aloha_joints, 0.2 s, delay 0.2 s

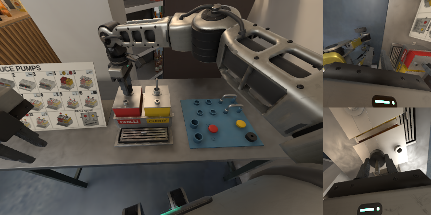R joints 97 1 -106 53 -75 82 164, 544 0 935, 0 0 -100, -91 41 0, 41. L joints 115 62 -94 138 -69 93 -36, 280 200 1031, 0 0 -100, 92 -38 0, 22. Torso joints 397. Base. Head -17 49. Camera 115 -23 1267, 63 -19 -75, -29 -96 0
[2.011, 1.076, -1.648, 2.406, -1.199, 1.623, -0.634, 0.20, 1.690, 0.009, -1.853, 0.921, -1.306, 1.426, 2.866, 0.37, 0.397, 0.000, 0.000, 0.000, -0.299, 0.851]

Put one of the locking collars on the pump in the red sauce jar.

[2.011, 1.077, -1.648, 2.407, -1.199, 1.623, -0.634, 0.20, 1.689, 0.009, -1.853, 0.922, -1.307, 1.425, 2.866, 0.47, 0.397, 0.000, 0.000, 0.000, -0.300, 0.850]
